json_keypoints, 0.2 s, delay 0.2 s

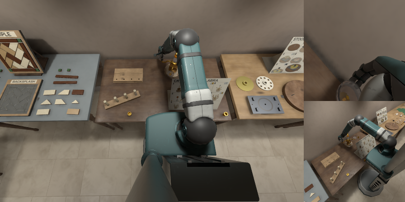R 736 93 161, -1 -2 -100, 99 14 -1, 50, tips 14 12 124, 24 77 125, 7 77 125. Base. Head 0 69. Camera -4 173 988, 36 0 -93, 0 -100 0
{"arm": {"points": [737.2, 95.2, 280.6, 701.8, 88.0, 160.9, 771.0, 97.7, 160.3], "thumb": [14.4, 12.1, 124.3], "index": [23.6, 76.8, 125.1], "middle": [6.8, 77.1, 124.9]}, "base": [0.0, 0.0, 0.000], "head": [0.000, 1.200]}

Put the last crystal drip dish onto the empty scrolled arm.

{"arm": {"points": [737.9, 92.5, 268.8, 708.2, 87.9, 149.5, 762.6, 94.9, 148.3], "thumb": [15.5, 26.2, 123.0], "index": [22.8, 70.1, 124.2], "middle": [6.8, 70.2, 123.2]}, "base": [0.2, 0.0, 0.000], "head": [0.000, 1.198]}
